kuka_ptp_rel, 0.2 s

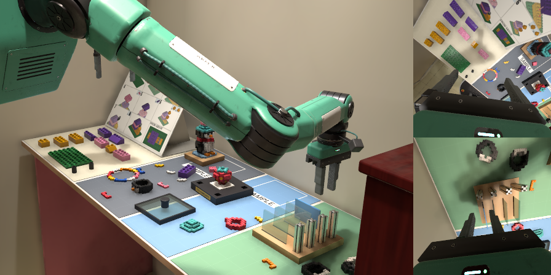R joints 27 51 -28 75 -124 86 -66, 577 -541 142, 1 0 -100, -95 33 0, 34. L joints 72 39 -79 85 76 -88 62, 659 240 291, 0 0 -100, 29 -96 0, 110. Torso joints 813. Base. Camera -616 -992 709, 78 53 -34, 57 -82 2

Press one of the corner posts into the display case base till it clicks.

R: PTP_REL {A1 -0.54, A2 1.16, A3 0.10, A4 -2.36, A5 0.84, A6 -1.91, A7 -3.11}
R: GRIP(29.9)
